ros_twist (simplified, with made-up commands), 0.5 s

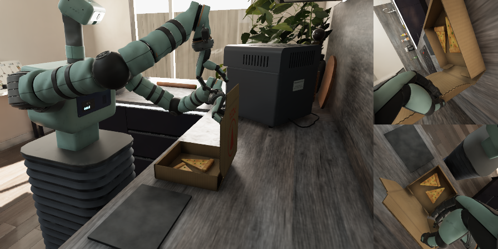R 574 4 303, 74 14 -65, -66 1 -75, 34, tips 13 16 105, 18 63 105, 3 63 105. L 593 112 144, 85 -28 -45, 35 93 7, 0, tips 14 -34 103, 17 -45 104, 4 -47 104. Base. Camera 763 -748 456, -35 87 -34, 93 37 -1

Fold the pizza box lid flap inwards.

right_twist: {linear: {x: 0.087, y: -0.005, z: -0.059}, angular: {x: -0.02, y: -0.02, z: 0.01}}
right_gripper: {position: 0.035}
right_thumb: {thumb_x: 0.000, thumb_y: 0.000, thumb_z: 0.000}
right_index: {index_x: 0.000, index_y: 0.000, index_z: 0.000}
right_middle: {middle_x: 0.000, middle_y: 0.000, middle_z: 0.000}
left_twist: {linear: {x: 0.000, y: 0.000, z: 0.000}, angular: {x: 0.00, y: 0.00, z: 0.00}}
left_gripper: {position: 0.000}
left_thumb: {thumb_x: 0.003, thumb_y: 0.001, thumb_z: -0.001}
left_index: {index_x: 0.000, index_y: 0.000, index_z: 0.000}
left_middle: {middle_x: 0.000, middle_y: 0.000, middle_z: 0.000}
cmd_vel: {linear: {x: 0.000, y: 0.000}, angular: {z: 0.000}}
